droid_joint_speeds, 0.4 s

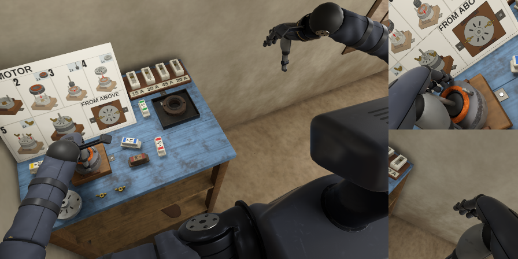R joints 100 48 -77 111 71 -90 61, 543 -179 271, 0 0 -100, 100 0 0, 96, tips 15 -12 123, 21 106 124, 4 106 125, -13 107 122, -28 104 102. L joints 36 93 -47 111 66 -48 37, 478 478 81, -2 1 -100, -99 -14 1, 89, tips 15 3 125, 21 -101 126, 4 -100 126, -13 -97 122, -27 -95 107. Torso joints 647. Base. Camera 16 292 844, 50 -20 -84, -32 -95 3

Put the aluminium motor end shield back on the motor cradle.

[0.00, 0.00, 0.00, 0.00, 0.00, 0.00, 0.00, 0.00, 0.000, 0.000, 0.000, 0.000, 0.000, 0.000, 0.000, 0.000, 0.000, 0.000, 0.000, 0.000, 0.000, 0.000, 0.000, 0.20, 0.21, 0.26, 0.04, 0.47, -0.32, -0.29, 0.00, -0.001, 0.023, -0.008, 0.000, -0.013, -0.006, 0.000, -0.015, -0.002, 0.000, -0.025, -0.002, 0.001, -0.016, -0.009, 0.000, 0.000, 0.000, 0.000]
